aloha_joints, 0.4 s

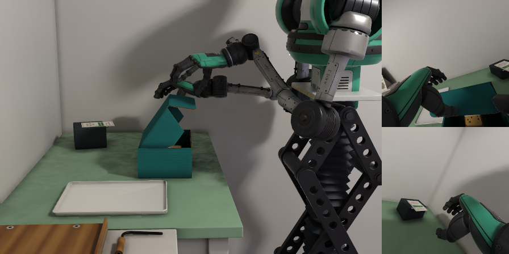R joints -11 18 -14 116 -56 -54 83, 485 -283 161, 66 -23 -72, 54 -51 67, 50, tips 15 14 124, 21 80 126, 4 79 125, -12 80 122, -27 82 109. L joints 14 9 -55 127 -40 -89 64, 414 -18 259, 51 -11 -85, -84 -26 -47, 74, tips 15 -2 125, 21 -91 126, 4 -92 125, -13 -92 122, -27 -91 109. Torso joints 407. Base. Camera 477 1439 460, -5 -97 -22, -100 5 0
[0.247, 0.153, -0.954, 2.213, -0.694, -1.552, 1.113, 0.78, 0.015, -0.002, 0.125, 0.021, -0.091, 0.126, 0.004, -0.092, 0.125, -0.013, -0.092, 0.122, -0.027, -0.091, 0.109, -0.199, 0.321, -0.251, 2.031, -0.978, -0.948, 1.454, 0.52, 0.015, 0.014, 0.124, 0.021, 0.080, 0.126, 0.004, 0.079, 0.125, -0.012, 0.080, 0.122, -0.027, 0.082, 0.109, 0.407, 0.000, 0.000, 0.000]

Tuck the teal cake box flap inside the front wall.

[0.550, 0.174, -0.878, 2.107, -0.151, -1.601, 0.802, 0.77, 0.015, -0.002, 0.125, 0.021, -0.091, 0.126, 0.004, -0.091, 0.126, -0.013, -0.092, 0.122, -0.028, -0.093, 0.108, -0.049, 0.333, -0.261, 1.886, -1.004, -1.012, 1.297, 0.52, 0.015, 0.015, 0.124, 0.021, 0.079, 0.125, 0.004, 0.078, 0.125, -0.012, 0.079, 0.122, -0.027, 0.081, 0.109, 0.406, 0.000, 0.000, 0.000]
